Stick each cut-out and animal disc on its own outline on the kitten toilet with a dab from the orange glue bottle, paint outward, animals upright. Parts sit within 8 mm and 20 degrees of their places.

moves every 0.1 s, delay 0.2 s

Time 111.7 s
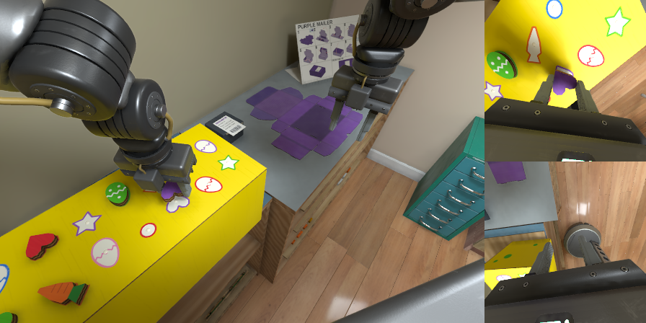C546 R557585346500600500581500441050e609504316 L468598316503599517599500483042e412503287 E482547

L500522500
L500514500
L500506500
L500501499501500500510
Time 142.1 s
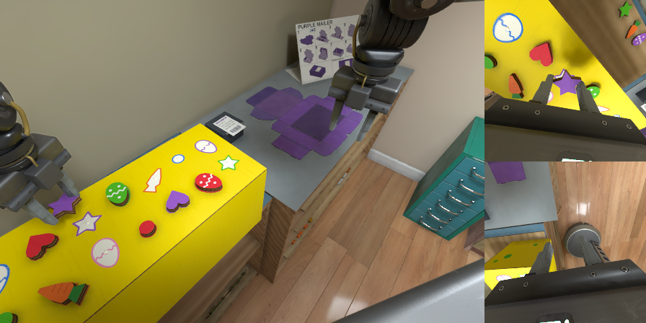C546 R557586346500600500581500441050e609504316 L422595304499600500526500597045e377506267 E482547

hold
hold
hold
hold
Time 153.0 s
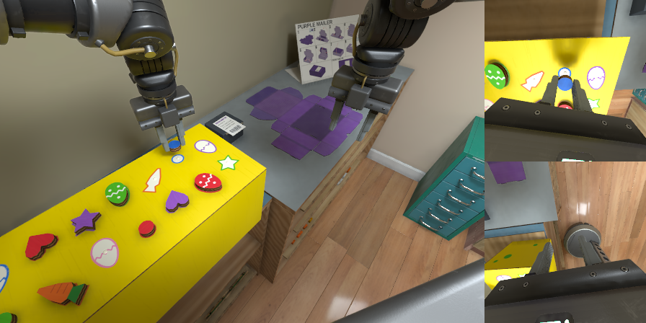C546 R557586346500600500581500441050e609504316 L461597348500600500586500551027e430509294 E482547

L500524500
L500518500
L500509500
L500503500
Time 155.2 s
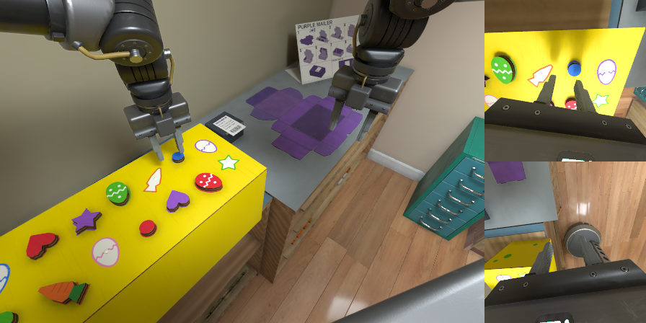C546 R557585346500600500581500441050e610504316 L461597342500600500586500551036e424507292 E482547

hold
B500500495
B500500482
R501500500 B500500463
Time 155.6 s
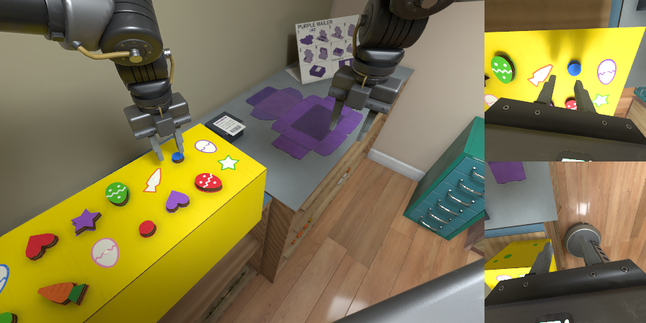C546 R557585346500600500581500441050e610504315 L460597342500600500586500551036e424507293 E482547

L503499500 B500500447
R504500499 L504499500 B500500437
B500500437
B500500445
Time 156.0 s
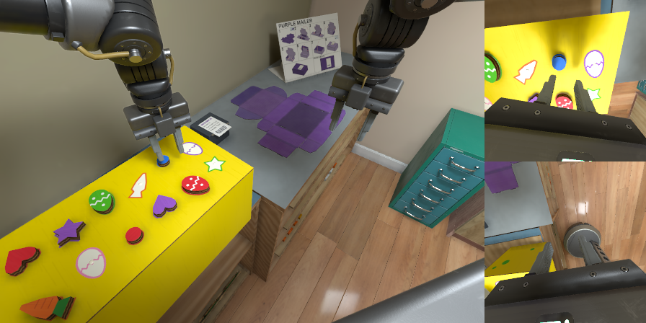C546 R558585346501600500581499441050e613504313 L461597342500600500586500551036e427507294 E482547

B500500460
B500500480
R496500500
L497500500
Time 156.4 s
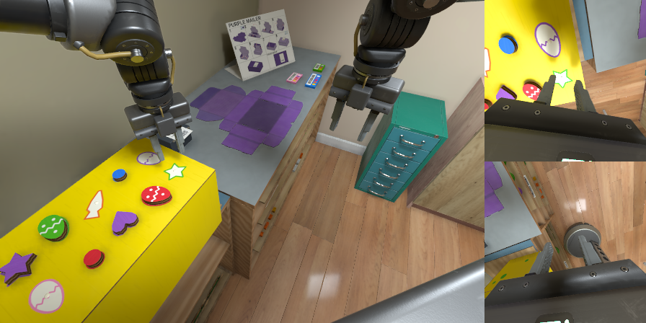C546 R558586346500600500581500441050e610504315 L461597342500600500586500551036e424507293 E482547

R498500501
hold
hold
hold
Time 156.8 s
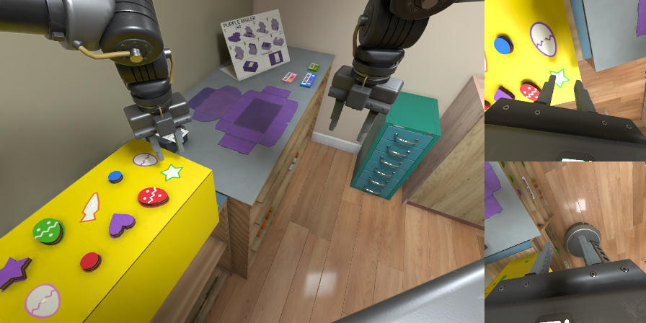C546 R558585346500600500581500441050e610504316 L461597342500600500586500551036e425507292 E482547

hold
hold
L493500500500501500540
L484500500501503500540
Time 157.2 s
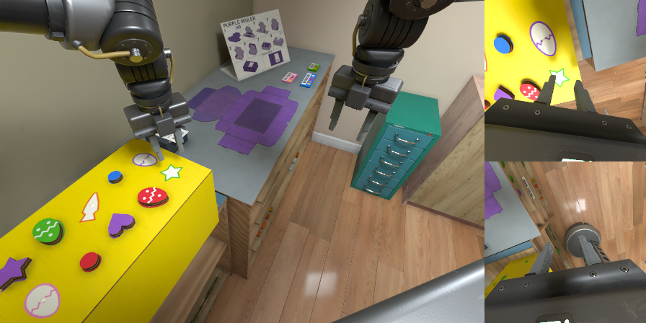C546 R557586346500600500581500441050e609504316 L461597342500600500586500551036e424507292 E482547

L463500500502507501540
L444500501502511501540
L431500501503513501533
L427500501503514501500e453500483
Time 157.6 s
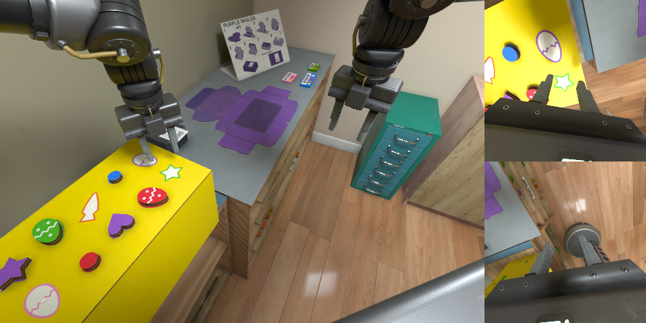C546 R557586346500600500581500441050e609504316 L450597342499600502589500546060e415505289 E482547

L426499501503514501500e449507482
L428500502503514501500e450515483
L428505502504514502500e453517482
L427513501504514502500e455523483
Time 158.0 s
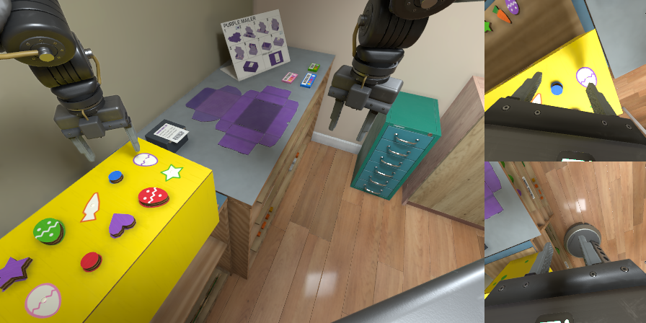C546 R557586346500600500581500441050e610504316 L421597343499600506596499527086e395508282 E482547

L427529501504514501500e455534485
L427546501503515500500e458545488
L427558502503515500500e464551491
L428562502504514501500e469556492
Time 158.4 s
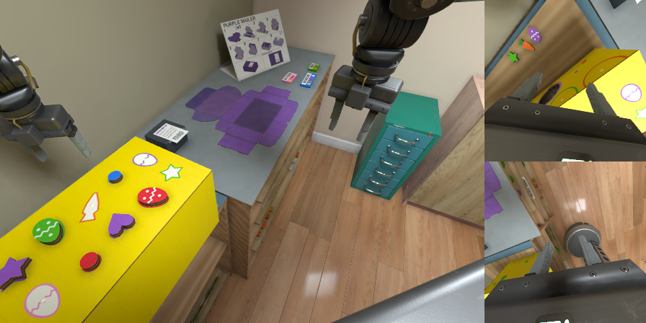C546 R557585346500600500581500441050e609504316 L391605343500599512600499507086e377521276 E482547

L434564502504513501500e478554495
L442563501503511500500e488553500
L462560501503508500500e498549504
L480556501e502543505
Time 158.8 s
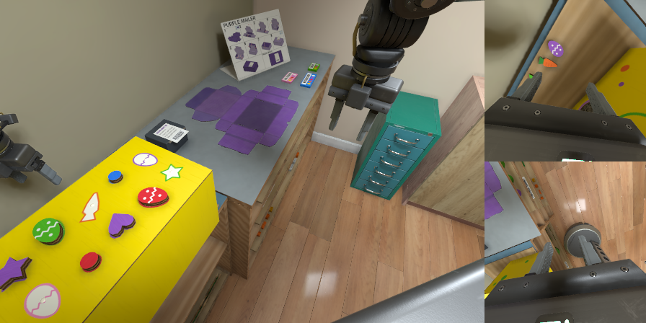C546 R558585346500600500581500441050e610504316 L364630344502599515599499488086e368543275 E482547

L495539502501502501500
L500524502
L503508503
L502503500
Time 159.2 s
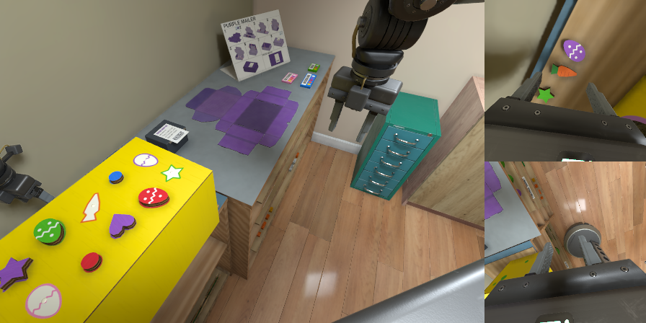C546 R558586346501600500581499441050e610504316 L355650344503599516598500482086e369556277 E482547

hold
hold
hold
L500502503
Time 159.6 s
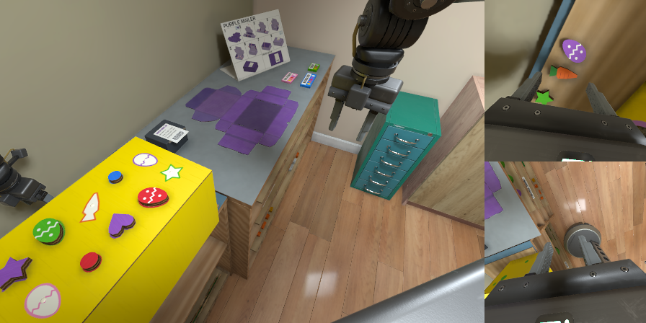C546 R557586346500600500581500441050e610504316 L356651344503599517598500482086e369556277 E482547

L500506504501499500500
L500515504
L499524502
L500529501
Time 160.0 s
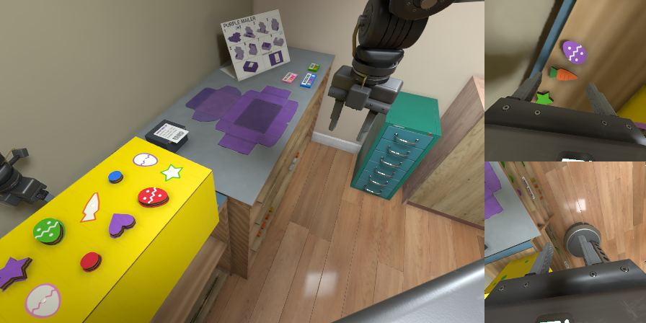C546 R557586346500600500581500441050e609504316 L355653345503598518599500483086e370559278 E482547

L500529500
L500520500
L500512500
hold
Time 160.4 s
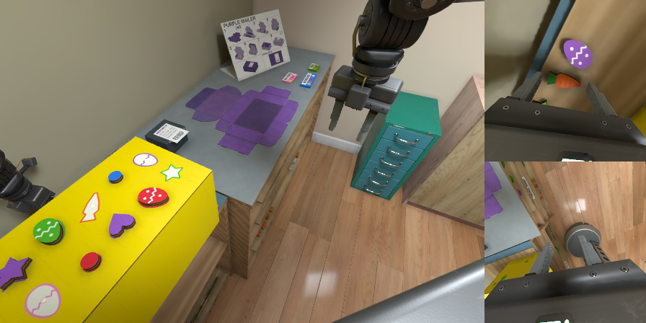C546 R558586346500600500581500441050e610504316 L355664345503598517599500483086e374567280 E482547

hold
hold
L500500500500500500478
hold
